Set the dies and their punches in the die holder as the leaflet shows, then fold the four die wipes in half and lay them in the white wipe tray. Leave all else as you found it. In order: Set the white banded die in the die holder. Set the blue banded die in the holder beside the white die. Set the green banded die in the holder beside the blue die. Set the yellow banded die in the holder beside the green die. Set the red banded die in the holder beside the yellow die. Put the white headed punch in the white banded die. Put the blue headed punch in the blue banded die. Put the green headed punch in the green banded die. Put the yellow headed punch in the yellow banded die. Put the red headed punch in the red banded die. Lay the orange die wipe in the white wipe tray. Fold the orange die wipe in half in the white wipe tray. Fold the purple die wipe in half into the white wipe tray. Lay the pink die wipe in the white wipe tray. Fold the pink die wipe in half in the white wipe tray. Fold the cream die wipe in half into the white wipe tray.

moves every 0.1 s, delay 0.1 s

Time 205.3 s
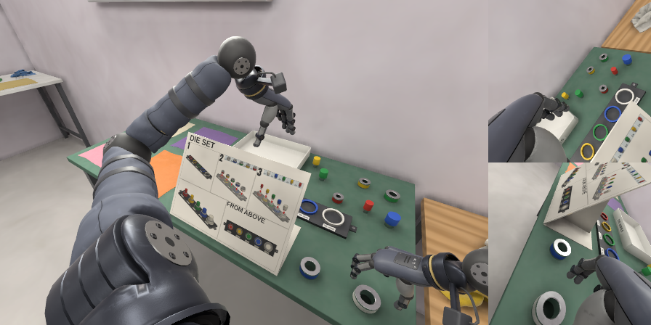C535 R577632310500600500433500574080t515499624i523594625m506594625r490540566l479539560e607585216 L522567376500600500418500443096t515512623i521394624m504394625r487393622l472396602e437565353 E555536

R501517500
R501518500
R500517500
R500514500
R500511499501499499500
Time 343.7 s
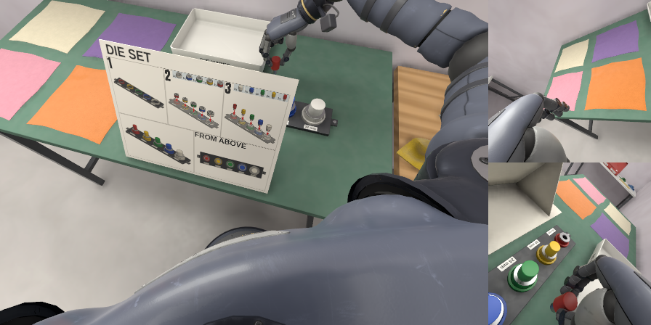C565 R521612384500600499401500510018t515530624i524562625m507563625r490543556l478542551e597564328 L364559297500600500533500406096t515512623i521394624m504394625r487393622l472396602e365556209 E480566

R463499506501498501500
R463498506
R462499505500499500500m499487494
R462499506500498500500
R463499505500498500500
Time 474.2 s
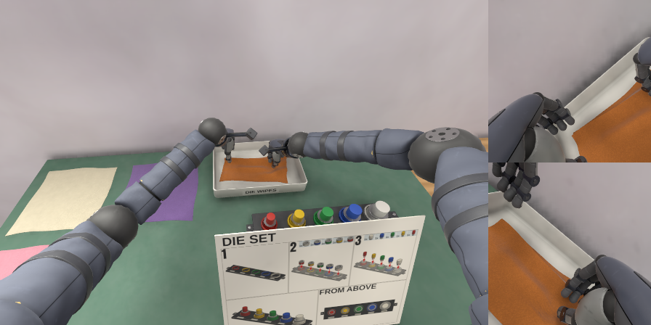C547 R530651391493600503478496597013t515533625i521561626m504561625r488561622l472563609e584563313 L489639390506600502494503400046t515484624i521423625m504423625r487422622l472420610e435602301 E500548

R504495504t500495500i500505500m500504500r500505500l500505500 L499504504i500501500m500501500
R505495504t500497500i500502500r500503500l500503500 L499504504
R505495505t500495500i500505500m500505500r500505500l500505500 L499504505
R505495505t500498500i500502500m500503500r500502500l500502500 L499504505r500501500l500501500
R505495505t500495500i500505500m500505500r500505500l500505500e499494501 L500504505m500501500
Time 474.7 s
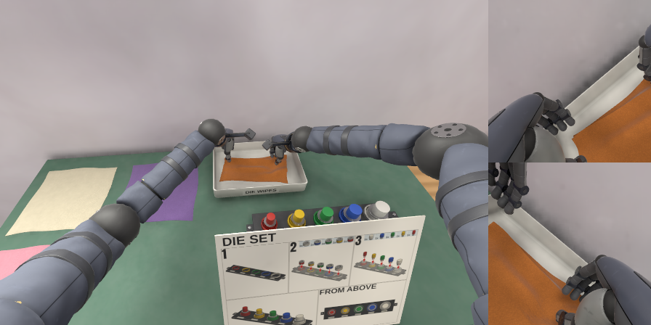C547 R532648393493600503478496598024t515527625i521566626m504566625r488567622l472569609e585561314 L489641393507600503494504400044t515483624i521424625m504423625r487423622l472421609e436602302 E500548

R505495505t500498500i500502500m500502500r500502500l500502500 L499505505r500501500
R504495505t500494500i500506500m500505500r500506500l500505500 L498505505t500495500i500502500m500501500
R504496504t501498500i500502500m500502500r500502500l500502500 L498504505t500499500i500501500
R504496504t501495500i500505500m500505500r500505500l500505500 L499503504
R504496503t500498500i500502500m500502500r500502500l501502500 L500503503r500501500
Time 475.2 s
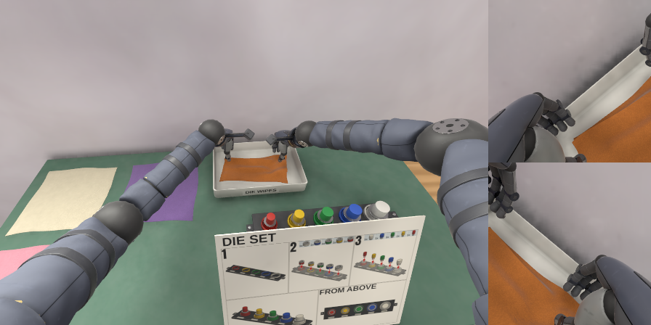C547 R534646396493600503478496597034t515522625i521572626m504572625r488572622l472574609e585559314 L488644395507600503494503400040t515480624i521425625m504424625r487424622l472422609e438601303 E500548

Rt500496500i500503500m500503500r500503500l501503500 L500501502
R501498501 L500500501
Rl500501500
L500500500
R500500500
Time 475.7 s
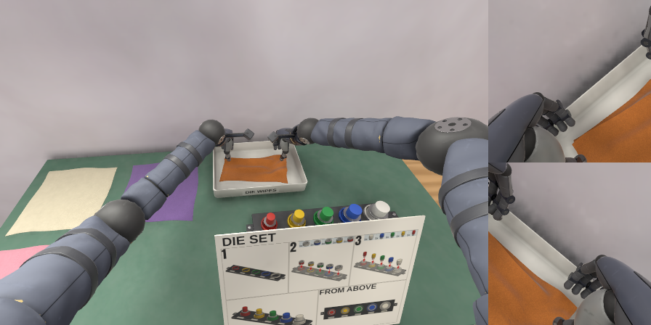C547 R535645396493600503478496597042t515518625i521575626m504575625r487576622l473577609e585559314 L488644396507600503494504400042t515482624i521425625m504424625r487424622l472422609e438601303 E500548

hold
Rt500501500
R500501500 L500501500
R499502500500499501500t500502500i500499500m500499500r500499500l500499500 L500502501501500500500t500499500l500501500
R498503501 L500503502501500499500t500495500i500502500m500501500
R498504502500499501500r500497500l500497500 L499504502t500498500m500502500r500502500l500502500
R497506502500499502500t500507499i500496499m500498499 L499506503500501498500t500494499i500503500
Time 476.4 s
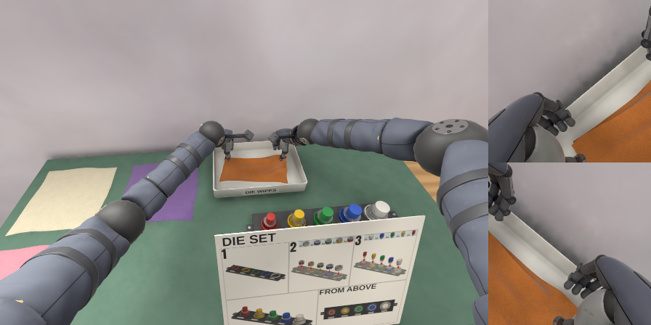C547 R535646397491600502477496597039t515520625i521574626m504574625r487574622l473576609e584561314 L488646397508600504494505400038t515479624i521427625m504425625r487425622l472423609e438601303 E500548

R497507503500499503500t500504500i500496500m500496500r500496500 L499508504501501498500t499500500i500501500m500502500r500502500l501502500
R496508503500499503500t500507498i500496499m500498499l500497500 L500508504501501498500t500496500i500502500
R496508503501499502500t501515496i500492498m500495499r500497500l500496500 L499508504501501497500t500501500i500501500m500502500r500502500l500502500
R497508503501499502500t500501500i500499500m500499500r500498500 L499508504501501497500t500496500i500502500
R497508503500499502500t500506499i500496500m500498500r500498500 L499509503500501498500t500502500i500500501
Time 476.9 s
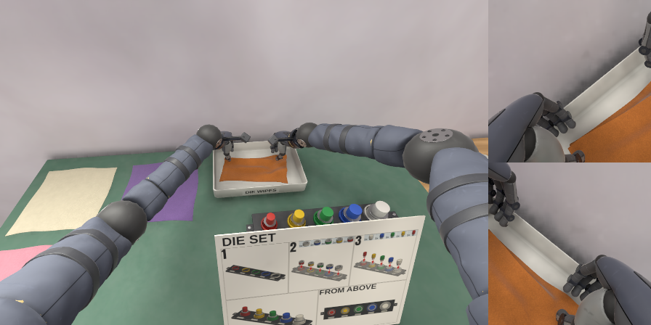C547 R533650399487599503475494597019t516533622i521566624m504569624r488570622l472571609e582566314 L488650399513599505492506401033t515476624i521429625m504428625r488428622l472425609e439601303 E500548

R497509502t499493502i500502501m500499501 L500509502500501499500i500499500
R498509501t500501500i500499500m500499500 L500508502t500502500i500499500l500501500
R498509500t500495502i500501501m500499501 L500509501i500500499
R498508501t500497501m500499500 L500509500
R499508500 L500508500
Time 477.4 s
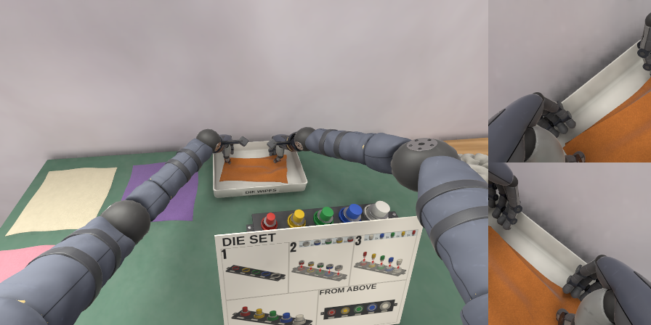C547 R531655399486599502475494597025t515528624i521567626m504568625r488568622l472571609e579571314 L488655400514599505491506401034t515477624i521429625m504428625r488428622l472426609e441601303 E500548

R499506500l500499500 L500506500
R499504500 L500503500
R499502500 L500502500
hold
R500500500
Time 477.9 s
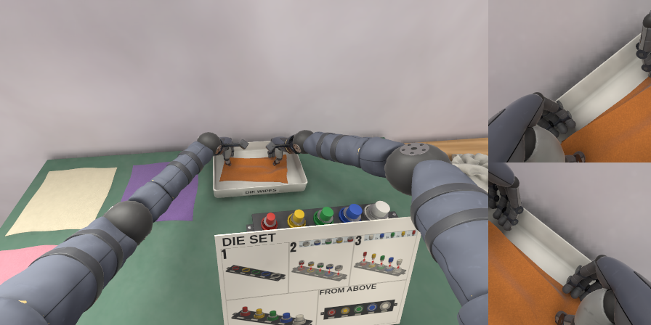C547 R531657399486599503475494597026t515526624i521567626m504568625r488568622l472570609e578572313 L488657400514599505491506401034t515477624i521429625m504428625r488428622l472426609e442601303 E500548

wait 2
Rt500501500i500498500r500497500l500497500 Lt500498500i500502500m500503500r500503500l500502500
Rt501507499i500495499m500499500r500493500l500494500 Lt500496499i500501500m500501500r500505500l500505500
Rt501513497i500492498m500497499 Lt501484497i500507499m500504499
Rt501516496i500491498m500495499r500495500l500496500 Lt500497500i500500501m500501500
Rt499496501i500503501m500499501r500503500l500503500 Lt501489497i500505499m500504499r500499500l501499500
Rm500500501 Lt499508502i500498501m500500501r500498500
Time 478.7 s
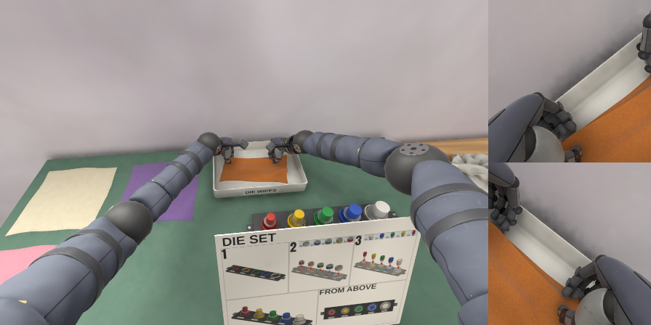C547 R531657399486599503475494597007t516540622i521559624m504564624r488561622l472564609e578572313 L488657400514599505491506401021t515468623i521432625m504432625r488433622l472431610e442601303 E500548

hold
Ri500502500 Li500498501
Rt500502500i500497500m500498500r500497500l500498500 Lt500500501i500501500m500502500r500502500l500502500
Rt500506500i500494500m500495500r500494500l500495500 Lt500494500i500505500m500506500r500505500l500505500
Rm500495500l500494500 Li500505500r500505500
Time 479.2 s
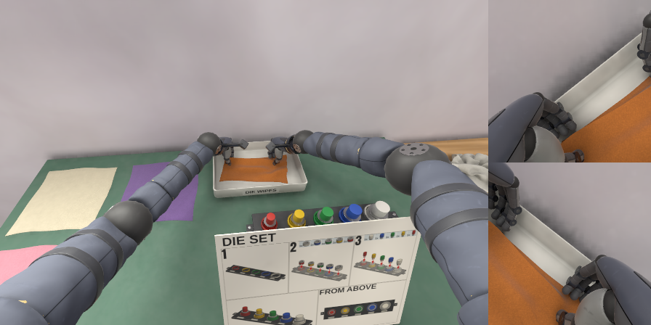C547 R531657399486599503475494597019t515530624i521564626m504564625r488564622l472567609e578572313 L488657400514599505491506401026t515474625i521432625m504433626r488432622l473430610e442601303 E500548

Rt500505500i500494500m500495500r500494500l500494500 Lt500494500i500505500m500506500r500505500l500505500
Rt500505500i500493500m500494500r500494500l500494500 Lt500495500i500505500m500506500r500505500l500506500
Rt500505500i500493500m500495500r500494500l501494500 Lt500496500i500505500m500506500r500505500l500506500
Rt500505500i500493500m500494500r500494499l501494500 Lt500495500i500505500m500506500r500505500l500506500
Rt500505500i500493499m500494500r500494499l500494500 Lt500495500i500506500m500506500r500505500l500506500
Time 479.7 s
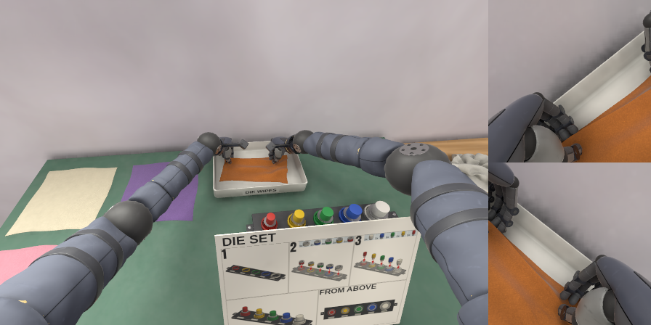C547 R531657399486599503475494597002t515538625i521554626m504556626r487555622l472557609e578572313 L488657400514599505491506401009t515465625i521440626m504442626r488440622l473439610e442601303 E500548

Rt500505500i500493498m500494500r500494500l500494500 Lt500495500i500506500m500506500r500505500l500506500
Rt500506500m500494500r500495500l500494500 Lt500495500i500506500m500506500r500505500l500506500
Rt500506500m500495500 Lt500494500i500506500m500506500r500505500l500506500
Rt501508498m500498499 Lt500492499i500507499m500506499r500506500l500505499
Rt503523492i499489496m501493497 Lt500493498m500503498r500506500
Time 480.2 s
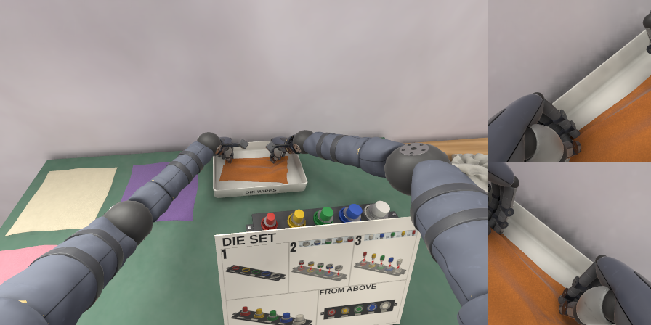C547 R531657399486599503475494597000t514540626i521549625m504548626r487547622l472549610e578572313 L488657400514599505491506401000t515462626i521446627m504449627r487448622l472448610e442601303 E500548

Rt505538482i498482491m501490494 Lt502477491i499513495m501508495
Rt507544476i497478488m501487493 Lt504463482i498520491m502513493
Lt506455476i497524488m502515492
Rt508538478
Lm501516492
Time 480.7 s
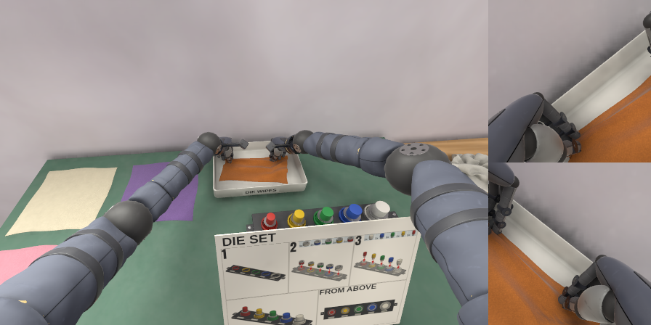C547 R531657399486599503475494597000t513548624i522549625m504549627r487547621l472549610e578572313 L488657400514599505491506401000t515461626i521448626m504448627r487453622l472451609e442601303 E500548

hold
hold
Lm503512493
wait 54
Rt506530484i497480490m500489493
Rt507535481i497478489m501487493 L500500500
Rt506537479i496477488m500487492
